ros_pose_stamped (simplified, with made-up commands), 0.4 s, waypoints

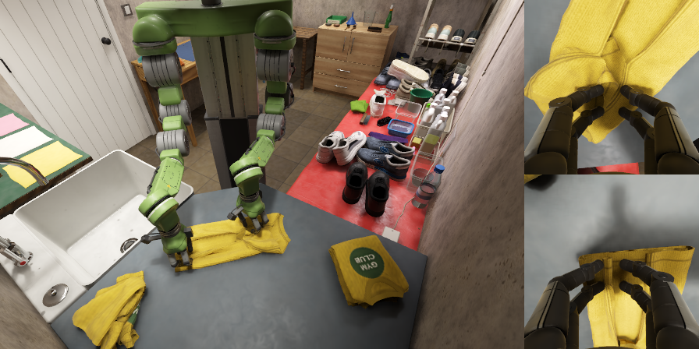R 577 -113 880, -1 0 -100, -98 -21 1, 22, tips 18 -18 146, 18 19 147, -18 19 146, -18 -19 146. L 466 106 889, 0 0 -100, -69 -73 0, 22, tips 19 19 147, 18 -19 147, -18 -19 146, -18 19 146. Base. Camera 980 177 1621, -72 -4 -69, -1 100 -5
right_pose: {position: {x: 0.5770, y: -0.1134, z: 0.8796}, orientation: {x: 0.778, y: -0.629, z: -0.001, w: 0.003}}
right_gripper: {position: 0.0215}
right_thumb: {thumb_x: 0.0185, thumb_y: -0.0184, thumb_z: 0.1464}
right_index: {index_x: 0.0184, index_y: 0.0191, index_z: 0.1469}
right_middle: {middle_x: -0.0184, middle_y: 0.0189, middle_z: 0.1464}
right_ring: {ring_x: -0.0184, ring_y: -0.0186, ring_z: 0.1463}
left_pose: {position: {x: 0.4657, y: 0.1056, z: 0.8893}, orientation: {x: 0.929, y: -0.370, z: -0.001, w: 0.000}}
left_gripper: {position: 0.0224}
left_thumb: {thumb_x: 0.0187, thumb_y: 0.0194, thumb_z: 0.1466}
left_index: {index_x: 0.0184, index_y: -0.0190, index_z: 0.1466}
left_middle: {middle_x: -0.0184, middle_y: -0.0187, middle_z: 0.1463}
left_ring: {ring_x: -0.0184, ring_y: 0.0187, ring_z: 0.1463}
base: {forward: 0.0000, left: 0.0000, turn_left: 0.000}

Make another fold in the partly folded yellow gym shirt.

right_pose: {position: {x: 0.5700, y: -0.1151, z: 0.8802}, orientation: {x: 0.778, y: -0.629, z: -0.001, w: 0.004}}
right_gripper: {position: 0.0355}
right_thumb: {thumb_x: 0.0185, thumb_y: -0.0279, thumb_z: 0.1469}
right_index: {index_x: 0.0184, index_y: 0.0230, index_z: 0.1467}
right_middle: {middle_x: -0.0184, middle_y: 0.0247, middle_z: 0.1467}
right_ring: {ring_x: -0.0184, ring_y: -0.0231, ring_z: 0.1465}
left_pose: {position: {x: 0.4594, y: 0.0997, z: 0.8894}, orientation: {x: 0.929, y: -0.370, z: -0.001, w: 0.000}}
left_gripper: {position: 0.0321}
left_thumb: {thumb_x: 0.0187, thumb_y: 0.0236, thumb_z: 0.1467}
left_index: {index_x: 0.0184, index_y: -0.0248, index_z: 0.1467}
left_middle: {middle_x: -0.0184, middle_y: -0.0246, middle_z: 0.1464}
left_ring: {ring_x: -0.0184, ring_y: 0.0249, ring_z: 0.1463}
base: {forward: 0.0000, left: 0.0001, turn_left: 0.000}
